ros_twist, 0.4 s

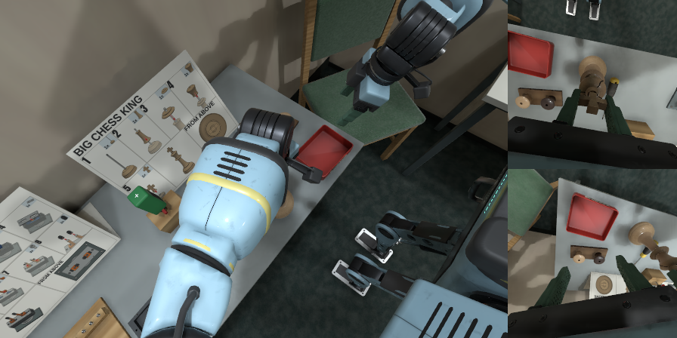R 413 -72 256, 30 17 -94, -47 88 1, 76. L 436 166 225, -1 0 -100, 5 100 0, 39. Base. Camera 297 295 762, 33 -21 -92, -75 -65 -12

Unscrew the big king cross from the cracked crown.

right_twist: {linear: {x: 0.000, y: 0.000, z: 0.000}, angular: {x: 0.00, y: 0.00, z: 0.00}}
right_gripper: {position: 0.076}
left_twist: {linear: {x: -0.002, y: 0.000, z: 0.000}, angular: {x: 0.00, y: -0.01, z: 0.33}}
left_gripper: {position: 0.051}
cmd_vel: {linear: {x: 0.000, y: 0.000}, angular: {z: 0.000}}
